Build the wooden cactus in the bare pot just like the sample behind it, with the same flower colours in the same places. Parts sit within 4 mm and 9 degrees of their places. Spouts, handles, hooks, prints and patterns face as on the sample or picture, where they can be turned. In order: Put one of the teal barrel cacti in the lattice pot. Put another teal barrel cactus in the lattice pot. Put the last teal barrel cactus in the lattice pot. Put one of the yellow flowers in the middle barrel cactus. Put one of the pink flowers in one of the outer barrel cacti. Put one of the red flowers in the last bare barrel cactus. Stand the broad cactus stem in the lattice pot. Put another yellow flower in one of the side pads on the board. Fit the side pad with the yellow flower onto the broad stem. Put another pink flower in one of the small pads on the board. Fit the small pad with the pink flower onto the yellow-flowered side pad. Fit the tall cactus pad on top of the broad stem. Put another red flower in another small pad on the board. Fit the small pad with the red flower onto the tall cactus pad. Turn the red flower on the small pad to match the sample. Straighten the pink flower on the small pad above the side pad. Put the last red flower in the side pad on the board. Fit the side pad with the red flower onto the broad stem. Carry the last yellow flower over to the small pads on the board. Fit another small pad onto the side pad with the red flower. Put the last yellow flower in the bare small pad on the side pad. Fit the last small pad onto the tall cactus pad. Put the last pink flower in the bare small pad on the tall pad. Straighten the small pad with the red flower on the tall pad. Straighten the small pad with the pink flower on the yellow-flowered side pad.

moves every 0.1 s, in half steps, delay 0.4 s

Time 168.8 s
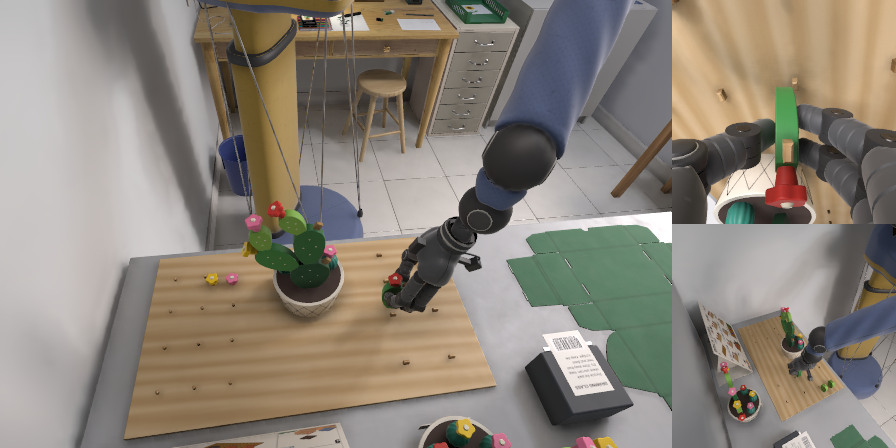C549 R536662350466594502484496401010t500484676i515516678m485517677e602507424

R485474506480550502500e491468484
R485474506480550502500
R483474507480552502500
R486474507480550502500
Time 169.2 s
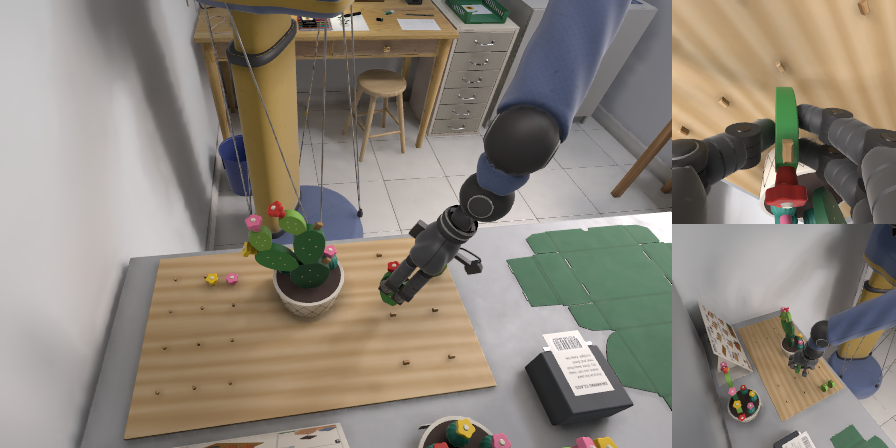C549 R534657351465594501449482416010t500484676i515516678m485517677e602502425

R486472507480550502500e499494503
R484474509480550502500e503502508
R484474509478550503500e496490498
R486472507478550503500
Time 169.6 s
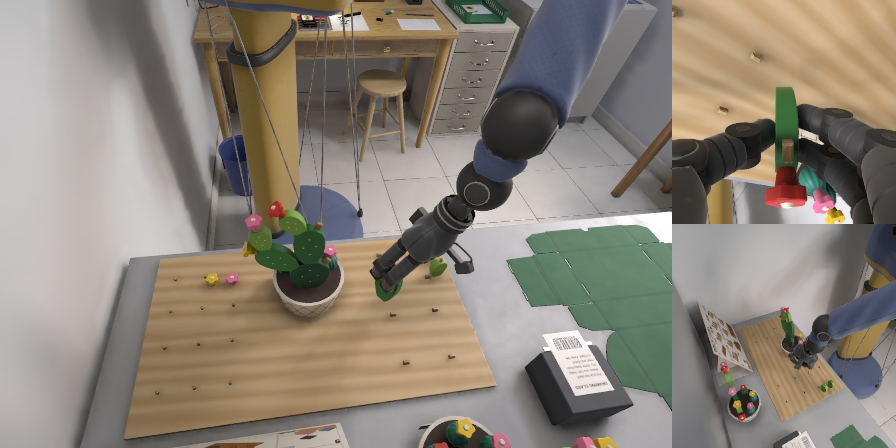C549 R531652352464593501422470444010t500484676i515516678m485517677e600494422

R483474507478550503500
R483474507480550502500
R483474507478550500500
R486474507477550502500e483466483
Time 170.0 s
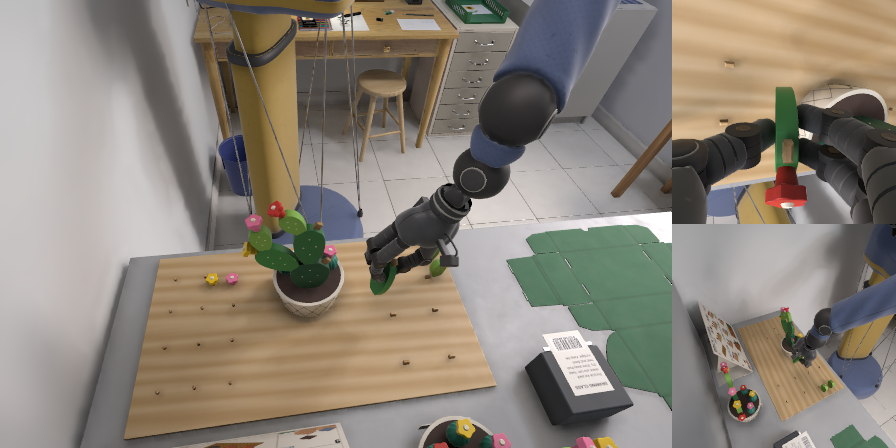C549 R528647353463593500409463482010t500484676i515516678m485517677e600490424

R485472506477550502500e484466484
R486472507477550502500e485470486
R484474509477550502500
R486474507477550502500e498490501
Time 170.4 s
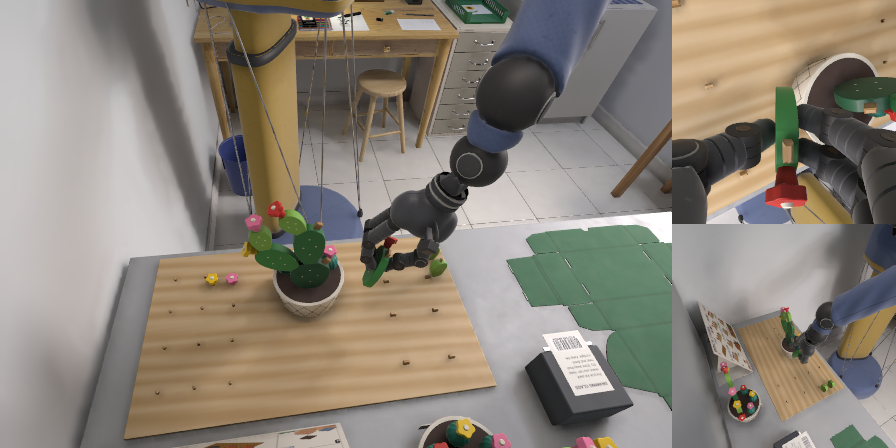C549 R525642354461592500410462522010t500484676i515516678m485517677e598483422

R483474507477550502500e508504512
R484474509477548502500e502498506
R483474507477548502500
R482476505477550502500
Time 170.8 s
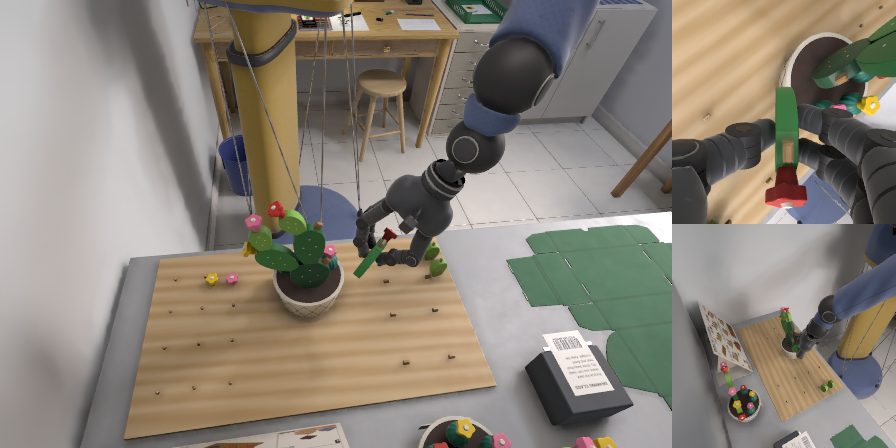C549 R522637355460592499426468559010t500484676i515516678m485517677e595475420

R477482506477550502500
R475490505477548502500
R474502501483534500500
R476512500490518500500
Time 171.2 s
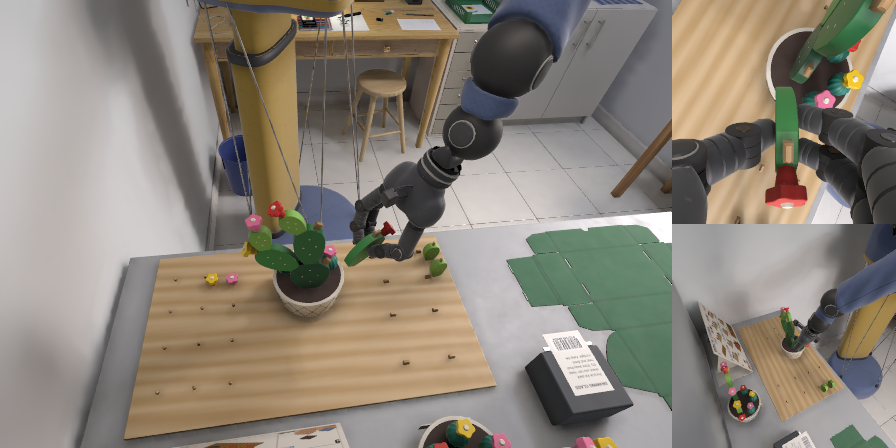C549 R519632356459591498453481586010t500484676i515516678m485517677e596472422

R481510501496508501500
R492502503
hold
hold
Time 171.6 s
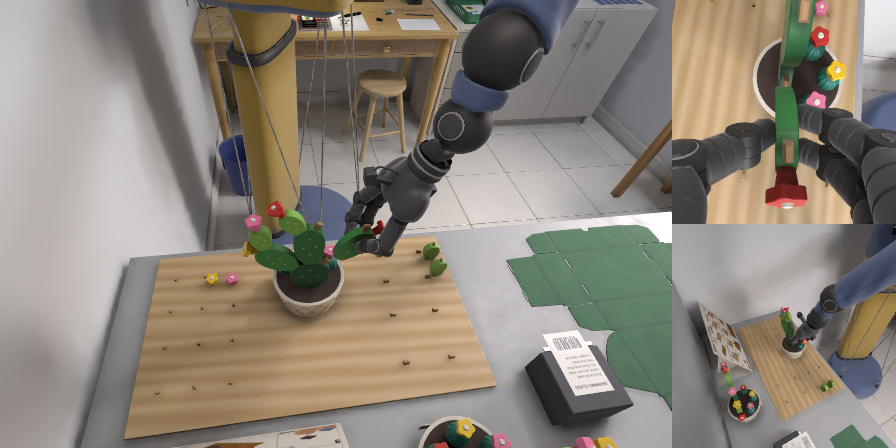C549 R514631357457590498484495599010t500484676i515516678m485517677e593468419

R497498502501500502500t500518492i500482492m500484493
R496502501503502501500
R494504502503502501500
R493504500
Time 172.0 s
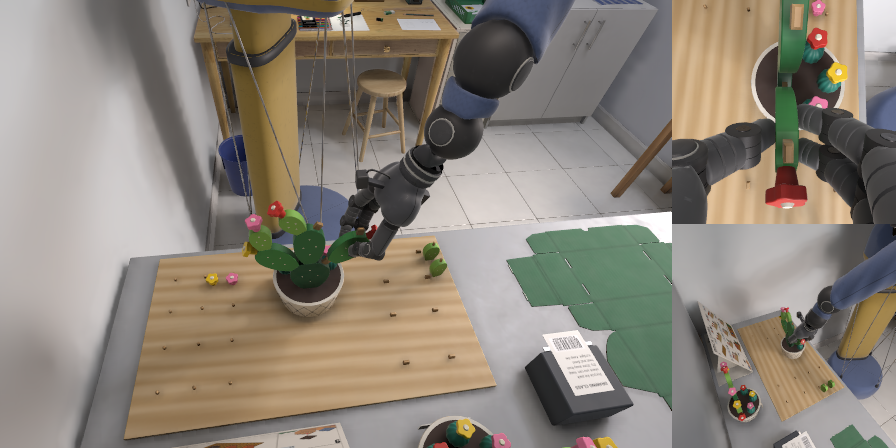C549 R512633356457590498488496599010t500484676i515516678m485517677e592470417

R493504500
R491504501
hold
hold
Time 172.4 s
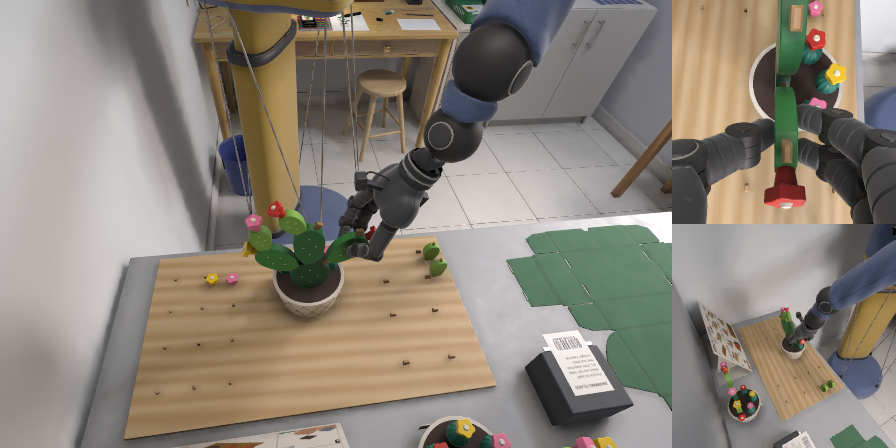C549 R511633357457590499489495599010t500484676i515516678m485517677e592471416

hold
R490504502499500498500e491508484
R483510504496498498500e494512485
R483512504494500499500e502518492
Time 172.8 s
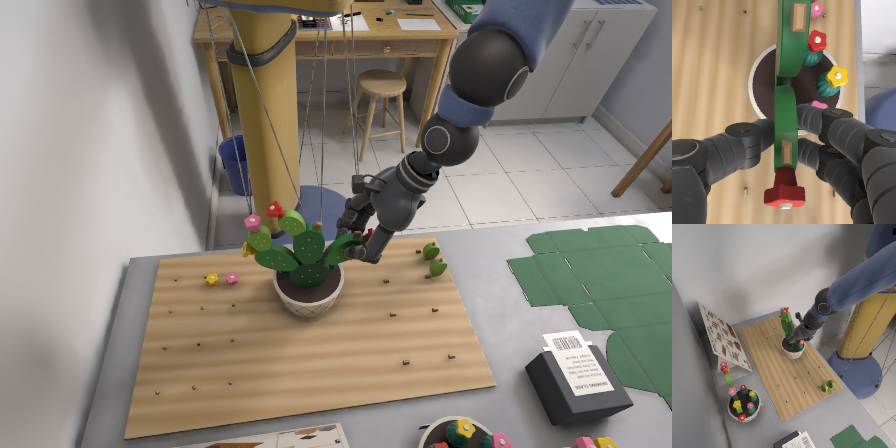C549 R510635356456590500488495599010t500484676i515516678m485517677e592472415

R488510504494500499500
R492506506
hold
R491504501500502500500
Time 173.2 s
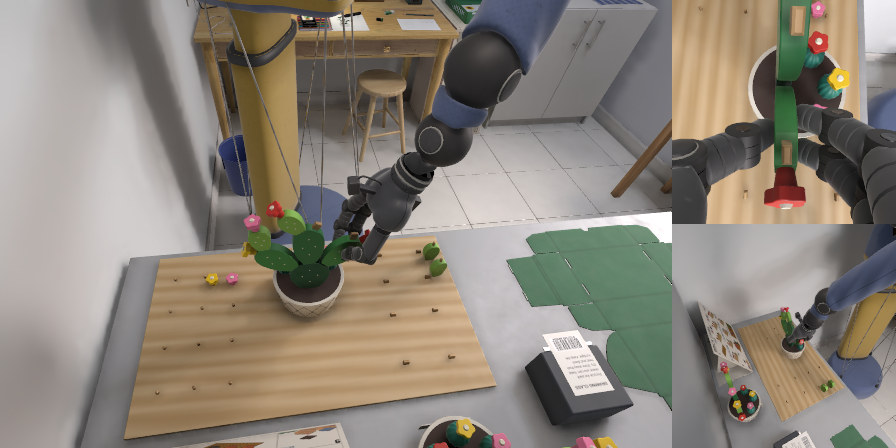C549 R509636356457590498488496599010t500484676i515515678m485517677e591473414

R491504501
hold
hold
R496500505497500499500
